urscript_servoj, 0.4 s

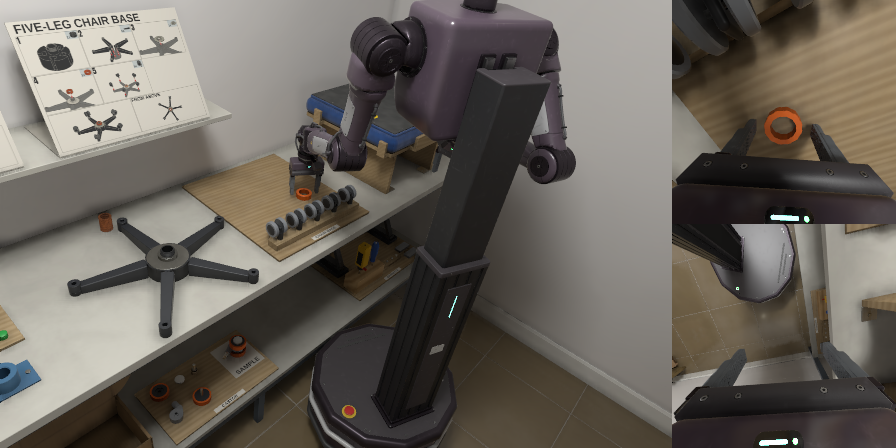R joints -41 2 -5 128 34 -87 46, 239 -245 176, 0 0 -100, 96 26 0, 110. L joints 10 0 -9 64 -4 -73 4, 479 166 37, 0 0 -100, 14 99 0, 78. Torso joints 900. Base. Camera -845 812 961, 70 -42 -58, -43 -89 13
servoj([-0.7121, 0.0349, -0.0831, 2.2427, 0.5954, -1.5205, 0.7945]) # right
rq_move(0) # right
servoj([0.1746, -0.0057, -0.1506, 1.1099, -0.0759, -1.2783, 0.0767]) # left
rq_move(75) # left
set_torso([0.900])
set_base([0.000, 0.000, 0.0000])

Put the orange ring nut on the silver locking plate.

servoj([0.1936, -0.0078, -0.1559, 1.0446, -0.0713, -1.2303, 0.0761]) # left
set_base([0.000, 0.000, 0.0002])
